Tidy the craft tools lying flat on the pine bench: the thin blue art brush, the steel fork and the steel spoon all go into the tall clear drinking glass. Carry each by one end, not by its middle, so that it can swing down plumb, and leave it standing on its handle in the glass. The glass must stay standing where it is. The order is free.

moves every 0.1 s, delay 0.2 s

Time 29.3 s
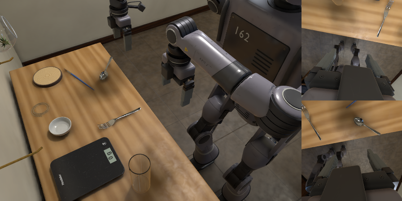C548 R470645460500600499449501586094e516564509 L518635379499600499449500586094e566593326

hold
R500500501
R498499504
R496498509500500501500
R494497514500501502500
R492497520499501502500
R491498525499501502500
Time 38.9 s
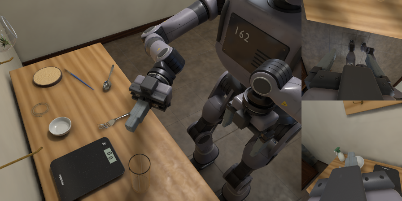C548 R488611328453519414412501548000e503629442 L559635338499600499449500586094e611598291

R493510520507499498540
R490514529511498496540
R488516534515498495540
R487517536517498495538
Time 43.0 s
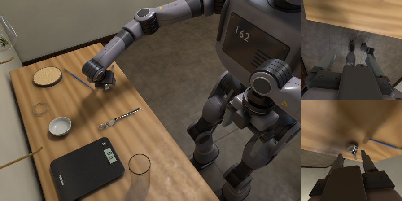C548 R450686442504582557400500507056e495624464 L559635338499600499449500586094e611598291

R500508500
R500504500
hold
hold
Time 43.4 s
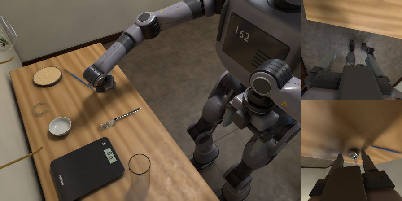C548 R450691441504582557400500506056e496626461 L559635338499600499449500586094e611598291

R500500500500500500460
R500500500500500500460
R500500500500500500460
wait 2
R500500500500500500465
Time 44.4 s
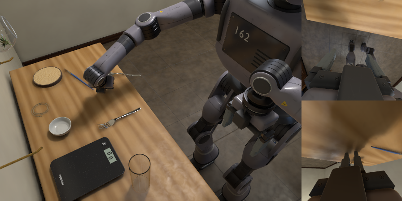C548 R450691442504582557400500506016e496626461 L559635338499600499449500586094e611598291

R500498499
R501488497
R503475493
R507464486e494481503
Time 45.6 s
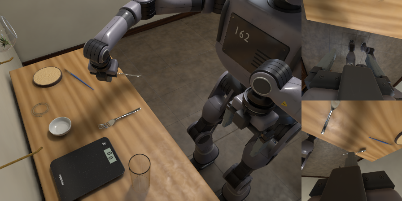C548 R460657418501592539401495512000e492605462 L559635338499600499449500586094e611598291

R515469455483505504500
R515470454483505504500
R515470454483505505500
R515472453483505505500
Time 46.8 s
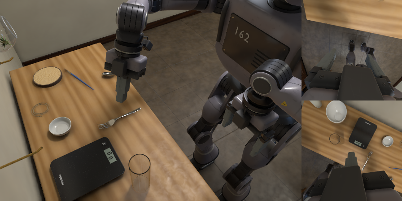C548 R481620356481592465408496539000e497591446 L559635338499600499449500586094e611598291

R512485450484505505500
R509491460487504504500
R506496471490502503500
R502499485494501502500
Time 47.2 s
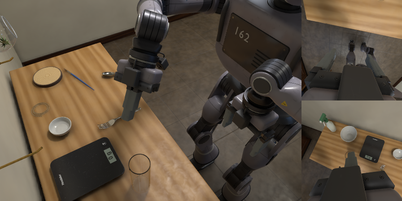C548 R488612334472579446411501547000e503591435 L559635338499600499449500586094e611598291

hold
hold
R499501501
hold
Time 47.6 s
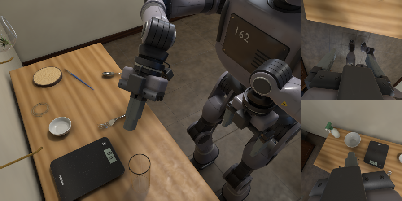C548 R489611329470574440412502548000e505592431 L559635338499600499449500586094e611598291

hold
R496504512500500500540
R492509526501501499540
R488514540503505496540e482506534
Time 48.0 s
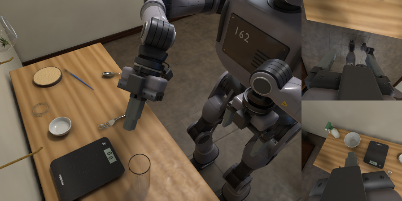C548 R489612329470574440412502548000e505592431 L559635338499600499449500586094e611598291

R486518547505509494540e483506537
R485519551506511493540e486506536
R485520552506512492516e488508538
R485520552506512492500e490508538
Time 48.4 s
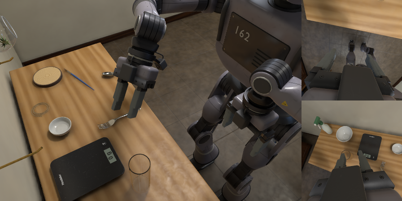C548 R483618347469579447417505556052e497594445 L559635338499600499449500586094e611598291

R486520552506511491500e493506537
R486521552506511491500
R485521551506512492500
R486520551506512492500
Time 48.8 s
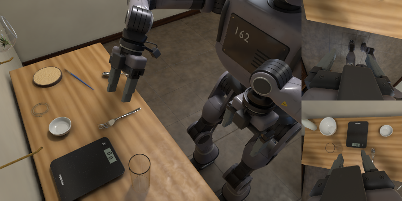C548 R476627370471586459429509570056e493598461 L559636338499600499449500586094e611598291

R486522551506511492500
R486523550506511492500
R487524550506511492500e503505532
R487524550506511492500
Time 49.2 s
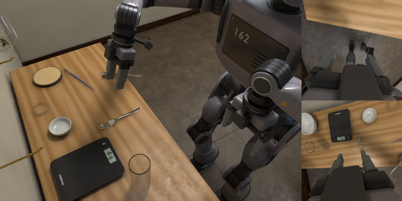C548 R469637393475593472444510582056e492602477 L559635338499600499449500586094e611599291

R487525549506511493500
R487526549506512493500
R487526548505512492500
R488527547505511492500
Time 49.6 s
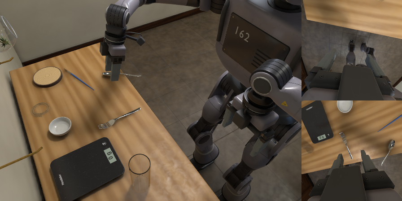C548 R463648414482597483460508591056e494605491 L559635338499600499449500586094e611598291

R488528547506511493500
R488529546506511493500
R488530546506511493500e507503514
R488531545505509494500
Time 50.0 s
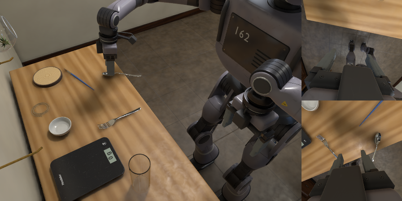C548 R457660435492599494477504597056e498609501 L559635338499600499449500586094e611598291

R488532542503506496500
R488534540502503498500
R489534537
R492530528
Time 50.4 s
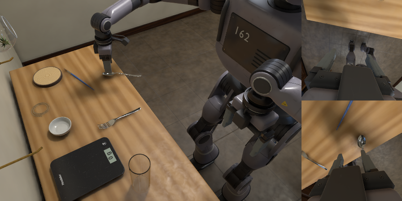C548 R452674454500600500489500599056e501611507 L559635338499600499449500586094e611598291

R495523518
R497512508
hold
R500500500
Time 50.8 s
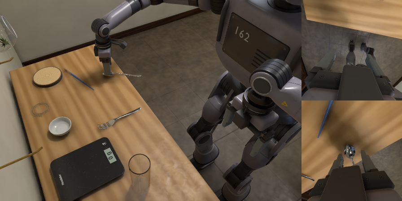C548 R448686465500600501490499599056e504615510 L559635338499600499449500586094e611598291

hold
R500500499499500500500
R500499496497499500500
R499498494494498499500
R499502493491498499500
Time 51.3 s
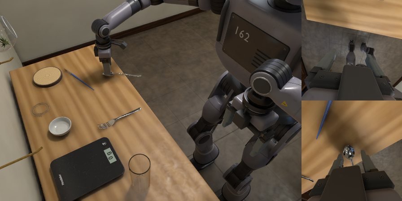C548 R448686465500600500489500599056e504615510 L559635338499600499449500586094e611598291

R499507493490497499500
R499512496494498499500
R500516498
R500514499
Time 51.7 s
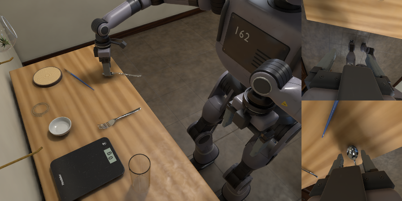C548 R448687462502599488486512598056e504616511 L559635338499600499449500586094e611598291

R500510500
R500505501
hold
hold
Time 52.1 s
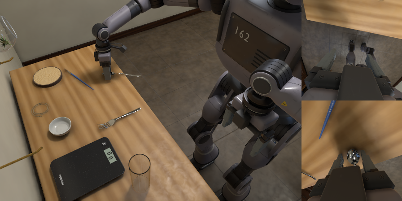C548 R448693462502599486486514598056e504618509 L559635338499600499449500586094e611598291

R500502501499500500460
R500502501499500500460
R500502501500500500460
hold
R500502500500500500460
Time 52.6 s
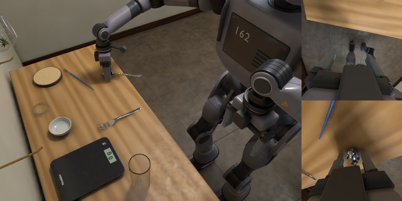C548 R448693462502599486486514598056e504618510 L559635338499600499449500586094e611598291

R500501500500500500490
R500501500500500500490
R501501500500500500490
hold
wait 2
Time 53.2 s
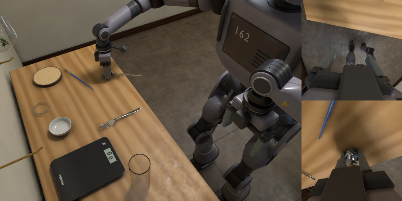C548 R448693462502599486485514598038e504619510 L559635338499600499449500586094e611598291

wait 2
R502490501
R504476502
R507462498
R511455492e505483511
R514454485499499501500e504484509
